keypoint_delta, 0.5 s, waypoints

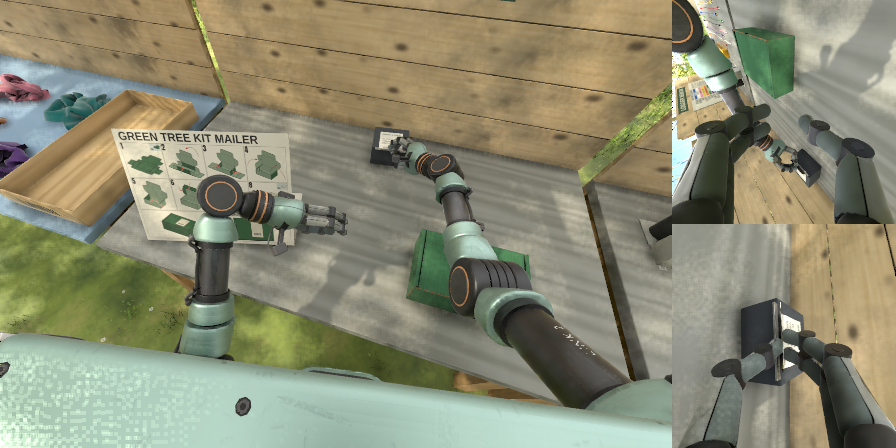R 185 566 663, -36 40 84, 9 -89 46, 0, tips 0 -8 144, 12 5 146, -12 5 146. L -3 476 307, 83 55 8, -55 79 26, 30, tips 0 25 145, 12 -23 146, -12 -23 147. Base. Head 7 56. Camera 660, 0 83 56, 100 0 0

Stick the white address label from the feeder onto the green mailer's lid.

R505443528497533475498537482t500507496i500493497m500495498 L500500500502497500498504502t500500500i500500500m500500500 B500500500 E499500
